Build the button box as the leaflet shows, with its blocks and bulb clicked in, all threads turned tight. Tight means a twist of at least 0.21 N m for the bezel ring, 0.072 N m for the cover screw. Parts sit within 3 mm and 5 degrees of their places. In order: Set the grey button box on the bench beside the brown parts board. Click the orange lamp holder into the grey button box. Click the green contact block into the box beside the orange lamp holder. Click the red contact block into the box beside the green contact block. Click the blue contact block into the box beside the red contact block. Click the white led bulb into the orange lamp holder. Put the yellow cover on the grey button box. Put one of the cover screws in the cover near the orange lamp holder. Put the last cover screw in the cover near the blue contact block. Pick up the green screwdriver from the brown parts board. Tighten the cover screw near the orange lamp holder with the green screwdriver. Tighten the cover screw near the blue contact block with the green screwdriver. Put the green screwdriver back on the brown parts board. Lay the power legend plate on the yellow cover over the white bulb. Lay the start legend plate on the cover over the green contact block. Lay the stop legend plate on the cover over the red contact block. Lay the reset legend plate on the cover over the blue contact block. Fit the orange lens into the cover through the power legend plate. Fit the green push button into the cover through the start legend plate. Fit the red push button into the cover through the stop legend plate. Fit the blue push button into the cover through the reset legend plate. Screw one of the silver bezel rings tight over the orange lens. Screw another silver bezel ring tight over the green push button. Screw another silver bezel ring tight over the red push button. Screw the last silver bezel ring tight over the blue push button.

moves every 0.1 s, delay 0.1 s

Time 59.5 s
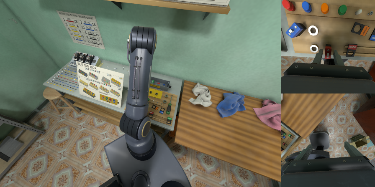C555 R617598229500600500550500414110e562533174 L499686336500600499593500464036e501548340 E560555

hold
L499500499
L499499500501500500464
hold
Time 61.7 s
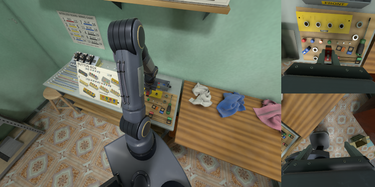C555 R617598229500600500550500414110e562533174 L514661361500600499594500465019e491539327 E560555

L534500557
L534500556
L534501556
L531505552
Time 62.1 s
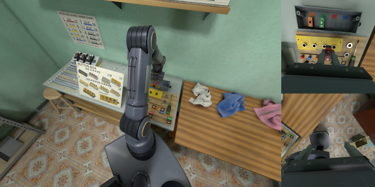C555 R617598229500600500550500414110e562533174 L531661388500600499594500466019e501549340 E560555

L524515540
L515525526
L507527513
L502521504
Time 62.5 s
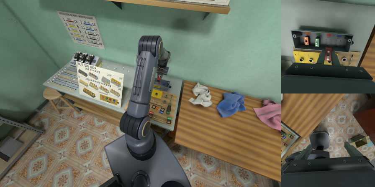C555 R617598229500600500550500414110e561533174 L541668405500600499594500465019e510562350 E560555

L500511500
hold
hold
hold
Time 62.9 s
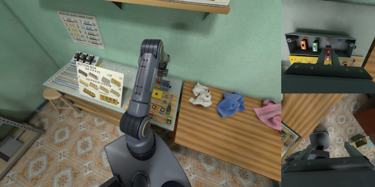C555 R617598229500600500550500414110e561533174 L542674406500600500594500466019e512566353 E560555

hold
hold
L499498499
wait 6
L500506498500499500500
L500514497
